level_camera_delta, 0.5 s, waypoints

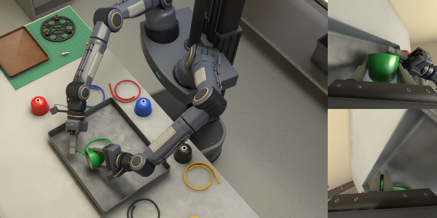R -244 1583 871, -6 63 -77, 9 77 63, 6. L -160 1568 838, -79 49 37, -22 -79 57, 69. Camera 1630, 5 83 56, 100 -6 0

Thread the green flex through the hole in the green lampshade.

R446470604525542489494 L501499499499499500490
